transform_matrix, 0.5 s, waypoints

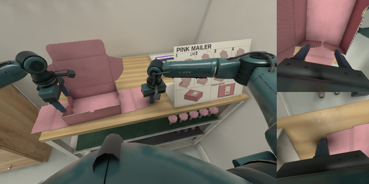R 456 -162 874, -1 -1 -100, -7 100 -1, 0. L 480 253 944, 2 -1 -100, -100 -3 -2, 82. Base. Head -11 47. Camera 105 -17 1344, 67 -14 -73, -20 -98 0
right matrix: -0.997 -0.074 -0.006 0.456 -0.074 0.997 -0.009 -0.162 0.007 -0.008 -1.000 0.874; gripper: 0.000
left matrix: 0.031 -0.999 0.025 0.480 -0.999 -0.031 -0.007 0.253 0.008 -0.024 -1.000 0.944; gripper: 0.082
base: 0.000 0.000 0.000
head: -0.200 0.820

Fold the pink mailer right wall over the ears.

right matrix: -0.997 -0.071 -0.014 0.457 -0.072 0.995 0.067 -0.156 0.009 0.067 -0.998 0.883
left matrix: 0.034 -0.999 0.004 0.481 -0.999 -0.034 -0.005 0.255 0.005 -0.004 -1.000 0.930; gripper: 0.083
